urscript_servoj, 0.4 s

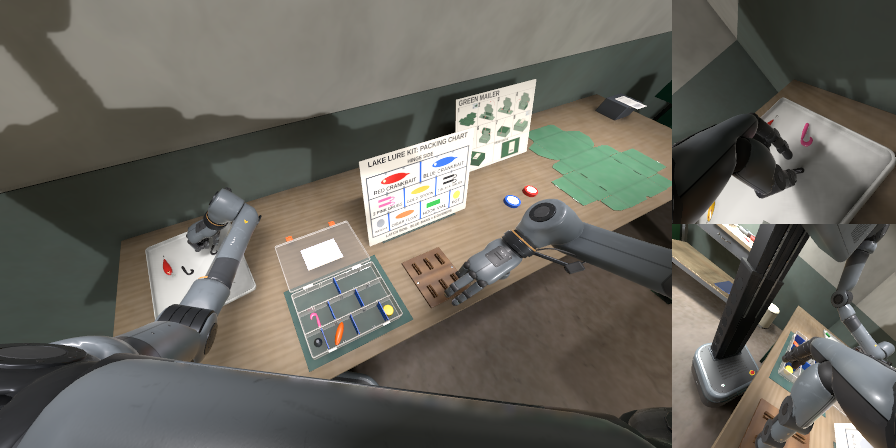R joints 33 83 -66 92 -54 73 59, 377 -300 154, -6 5 -100, -50 86 7, 96, tips 17 -13 122, 29 105 124, 6 107 125, -13 40 66. L joints 16 13 1 64 -26 -94 113, 499 472 35, 1 8 -100, 38 -92 -7, 5, tips 17 -31 123, 25 -62 125, 6 -44 75, -13 -40 67. Torso joints 804. Base. Head 6 54. Camera 123 8 729, 58 6 -81, 10 -99 0
servoj([0.5802, 1.4570, -1.1476, 1.6111, -0.9355, 1.2804, 1.0335]) # right
rq_move(0) # right
set_thumb([0.017, -0.013, 0.122]) # right
set_index([0.029, 0.105, 0.124]) # right
set_middle([0.006, 0.107, 0.125]) # right
set_ring([-0.013, 0.040, 0.066]) # right
servoj([0.2879, 0.2345, 0.0250, 1.1136, -0.4459, -1.6429, 1.9645]) # left
rq_move(241) # left
set_thumb([0.017, -0.031, 0.123]) # left
set_index([0.025, -0.062, 0.125]) # left
set_middle([0.006, -0.044, 0.075]) # left
set_ring([-0.013, -0.040, 0.067]) # left
set_torso([0.804])
set_base([0.000, 0.000, 0.0000])
set_head([0.1049, 0.9462])

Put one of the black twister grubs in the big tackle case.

servoj([0.5827, 1.4538, -1.1481, 1.6087, -0.9366, 1.2822, 1.0362]) # right
set_index([0.030, 0.106, 0.123]) # right
servoj([0.3069, 0.2314, 0.0172, 1.0419, -0.4432, -1.5985, 1.9972]) # left
rq_move(240) # left
set_middle([0.006, -0.044, 0.074]) # left
set_base([0.000, 0.000, 0.0004])
